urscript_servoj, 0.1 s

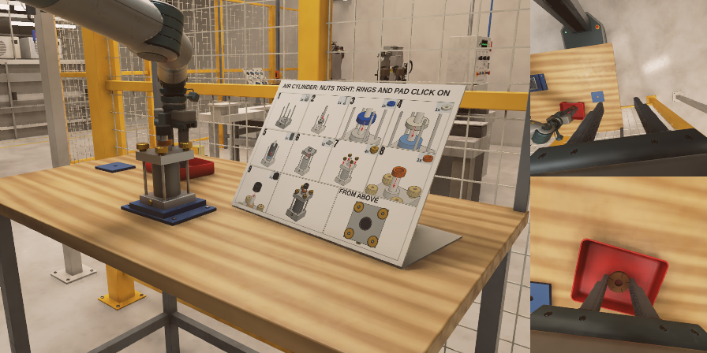R joints 74 2 -94 51 -100 76 52, 716 8 857, 0 0 -100, -3 -100 0, 47. L joints 117 57 -93 98 -72 107 -136, 560 383 1296, 0 -1 -100, -1 100 -1, 70. Torso joints 813. Base. Camera -100 -953 1140, 76 60 -24, 62 -79 -1
servoj([1.2833, 0.0393, -1.6423, 0.8889, -1.7475, 1.3293, 0.9105]) # right
rq_move(160) # right
servoj([2.0473, 0.9910, -1.6223, 1.7125, -1.2514, 1.8719, -2.3697]) # left
rq_move(115) # left
set_torso([0.813])
set_base([0.000, 0.000, 0.0000])

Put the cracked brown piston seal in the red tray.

servoj([1.2822, 0.0391, -1.6432, 0.8884, -1.7480, 1.3288, 0.9105]) # right
rq_move(132) # right
